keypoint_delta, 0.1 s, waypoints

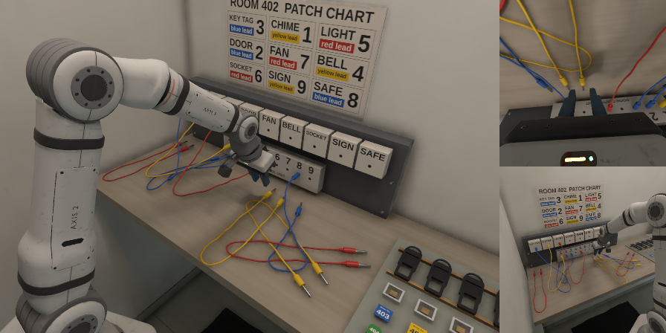R 43 524 763, 27 90 34, -77 -1 63, 26. Camera 608, 1 53 85, 100 -2 0

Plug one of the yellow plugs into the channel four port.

R503510504501499497500500496
